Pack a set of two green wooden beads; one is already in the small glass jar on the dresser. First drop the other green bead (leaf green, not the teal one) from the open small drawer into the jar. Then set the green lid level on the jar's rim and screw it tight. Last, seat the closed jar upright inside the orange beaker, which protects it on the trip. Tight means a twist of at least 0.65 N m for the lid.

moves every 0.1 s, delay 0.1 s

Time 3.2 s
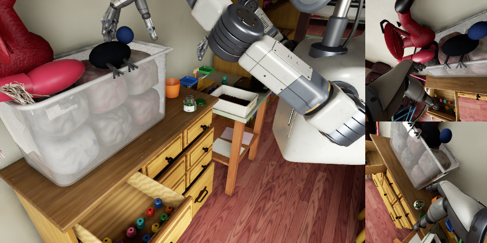C534 R531581491500600500400500506096t515488623i521606624m504606625r487607622l472604602e602575509 L465540421500600501600500493096t515512623i521394624m504394625r487393622l472396602e523527371

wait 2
Ri501500500r500489501l500498501
Ri502500500m501500500r500458494l502476507
Rm502500500r502437467l506446496
Rm502500500r503451448l507440468
Ri501500500l505464455
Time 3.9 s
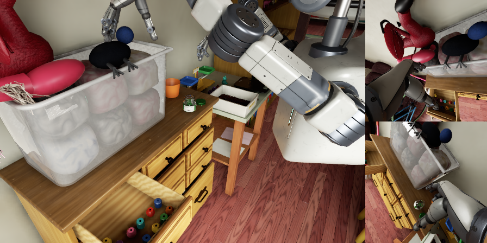C534 R531581491500600500400500506096t515488623i523605624m505606625r489548601l476560605e602575509 L465540421500600501600500493096t515512623i521394624m504394625r487393622l472396602e523527371

Rl501490466
Rl500501485
Rr500501495
Rl500501497
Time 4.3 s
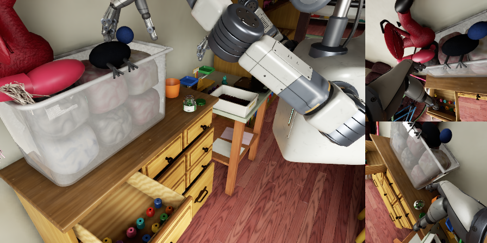C534 R531581491500600500400500506096t515488623i524605624m506606625r490539570l478538562e602575509 L465540421500600501600500493096t515512623i521394624m504394625r487393622l472396602e523527371

Re494506500
Re491511501
Re490511501
Re490510501
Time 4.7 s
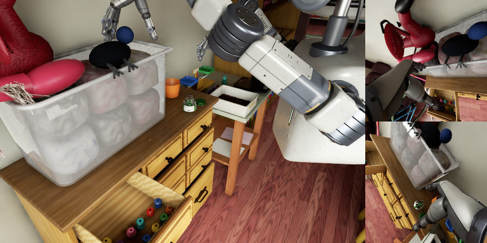C534 R530581491500600500400500506096t515488623i524605624m506606625r490540566l478539560e600578510 L465540421500600501600500493096t515512623i521394624m504394625r487393622l472396602e523527371

R500499501e490508500
Re491509500
R501500500e489508499
Re488508499
